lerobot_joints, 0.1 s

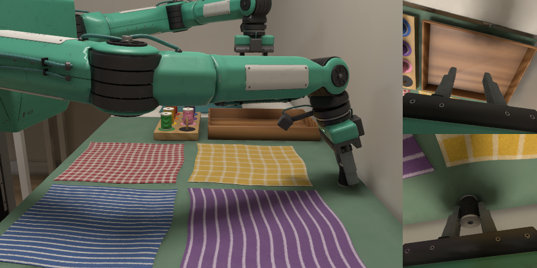R joints 86 14 -89 51 -104 70 -148, 845 -108 22, 34 5 -94, -13 99 0, 30. L joints 103 48 -94 92 98 -95 -36, 632 298 154, 1 0 -100, 98 18 1, 48. Torso joints 489. Base. Camera 664 -848 321, -15 94 -29, 99 16 1
{"right_j1.pos": 85.6, "right_j2.pos": 13.6, "right_j3.pos": -88.8, "right_j4.pos": 50.6, "right_j5.pos": -103.9, "right_j6.pos": 69.9, "right_j7.pos": -148.3, "right_grip.pos": 27, "left_j1.pos": 102.6, "left_j2.pos": 48.4, "left_j3.pos": -94.0, "left_j4.pos": 91.6, "left_j5.pos": 98.1, "left_j6.pos": -94.7, "left_j7.pos": -36.3, "left_grip.pos": 44, "t1.pos": 489.0, "forward.pos": 0.0, "left.pos": 0.0, "turn_left.pos": 0.0}

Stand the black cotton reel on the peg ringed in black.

{"right_j1.pos": 85.8, "right_j2.pos": 13.7, "right_j3.pos": -88.8, "right_j4.pos": 50.9, "right_j5.pos": -103.9, "right_j6.pos": 70.0, "right_j7.pos": -148.1, "right_grip.pos": 22, "left_j1.pos": 102.6, "left_j2.pos": 48.5, "left_j3.pos": -94.0, "left_j4.pos": 91.7, "left_j5.pos": 98.1, "left_j6.pos": -94.6, "left_j7.pos": -36.2, "left_grip.pos": 44, "t1.pos": 488.9, "forward.pos": 0.0, "left.pos": 0.0, "turn_left.pos": 0.0}
